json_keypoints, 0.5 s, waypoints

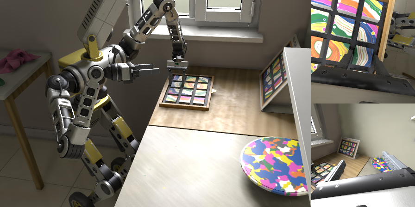R 433 -42 372, 64 76 -7, 74 -60 31, 110. L 227 389 30, 19 -40 -90, -91 -42 0, 60. Base. Camera 1135 -866 946, -54 63 -56, 78 62 -6
{"right": {"points": [355.3, -133.8, 380.8, 384.5, -3.7, 351.9, 480.6, -81.1, 392.6]}, "left": {"points": [204.9, 436.7, 137.5, 190.8, 372.3, 29.4, 263.6, 406.0, 29.7]}, "base": [0.0, 0.0, 0.000]}

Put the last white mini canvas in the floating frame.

{"left": {"points": [204.9, 436.8, 173.1, 177.2, 366.2, 65.0, 277.1, 412.6, 65.3]}}
